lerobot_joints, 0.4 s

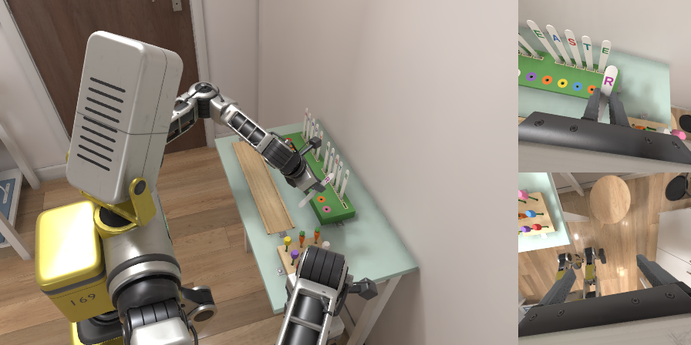R joints -12 114 35 128 122 -92 48, 298 -286 261, 0 0 -100, 0 -100 0, 110. L joints 88 36 -93 107 50 -73 74, 547 109 139, 64 -4 -77, -7 -100 0, 17. Torso joints 350. Base. Camera 114 -502 947, 26 64 -72, 93 -37 1
{"right_j1.pos": -11.6, "right_j2.pos": 114.4, "right_j3.pos": 35.0, "right_j4.pos": 127.5, "right_j5.pos": 122.1, "right_j6.pos": -91.6, "right_j7.pos": 48.1, "right_grip.pos": 100, "left_j1.pos": 88.4, "left_j2.pos": 36.4, "left_j3.pos": -92.6, "left_j4.pos": 107.2, "left_j5.pos": 49.6, "left_j6.pos": -73.3, "left_j7.pos": 73.8, "left_grip.pos": 15, "t1.pos": 350.2, "forward.pos": 0.0, "left.pos": 0.0, "turn_left.pos": 0.0}

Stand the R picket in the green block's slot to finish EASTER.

{"right_j1.pos": -11.5, "right_j2.pos": 114.5, "right_j3.pos": 35.1, "right_j4.pos": 127.3, "right_j5.pos": 122.4, "right_j6.pos": -91.8, "right_j7.pos": 48.0, "right_grip.pos": 100, "left_j1.pos": 83.2, "left_j2.pos": 32.3, "left_j3.pos": -96.6, "left_j4.pos": 103.8, "left_j5.pos": 16.4, "left_j6.pos": -67.1, "left_j7.pos": 88.8, "left_grip.pos": 0, "t1.pos": 348.5, "forward.pos": -0.1, "left.pos": 0.0, "turn_left.pos": 0.0}
